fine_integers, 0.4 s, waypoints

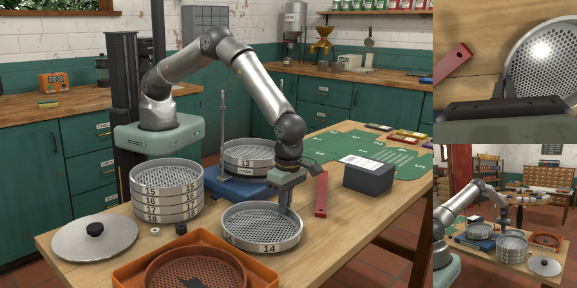R 657 -202 26, 0 0 -100, -25 -97 0, 4. Base. Camera 961 -1010 512, -51 79 -34, 84 54 0
65688,-20176,2621,31150,-3908,-14,423,0,0,0

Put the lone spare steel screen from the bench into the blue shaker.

65686,-20204,4123,31168,-3898,-43,4,-2,-17,-1
